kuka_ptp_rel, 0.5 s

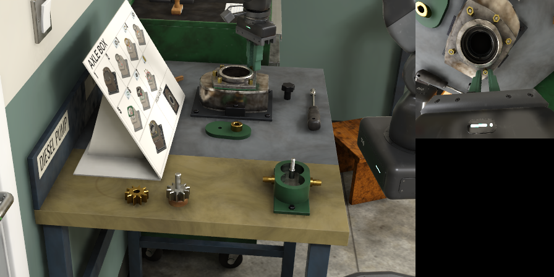R joints 30 35 94 0 51 -59, 420 -283 949, 0 0 -100, 49 -87 0, 14. Torso joints 475. Base. Camera 663 1307 1608, -7 -87 -48, -100 7 2

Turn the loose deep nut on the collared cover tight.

PTP_REL {A1 1.40, A2 0.92, A3 -1.59, A4 0.01, A5 0.69, A6 -1.40}
GRIP(13.1)
SET_base({forward 0.3, left 0.0, turn_left 0.01})
